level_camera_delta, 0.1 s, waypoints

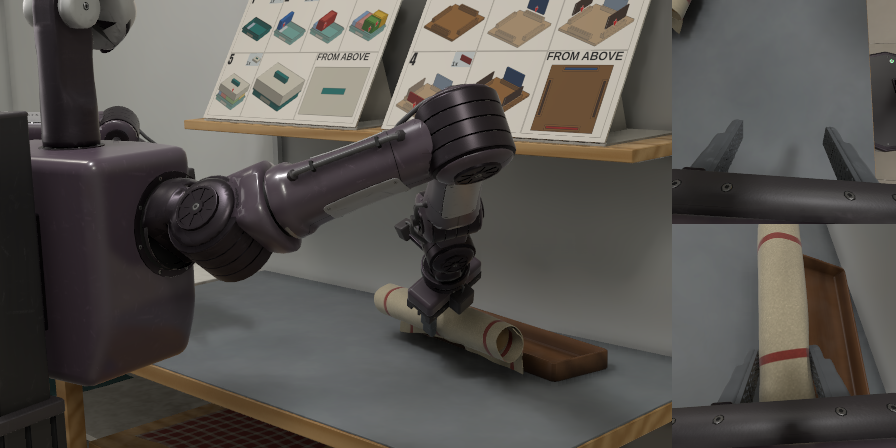R 148 451 1664, 3 70 72, 74 -50 45, 48. L -234 403 1807, 47 83 -30, -73 17 -66, 80. Base. Camera 521, -1 18 98, 100 4 0

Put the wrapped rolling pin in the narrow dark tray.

R526500515500500500482 L500500500 B500500500
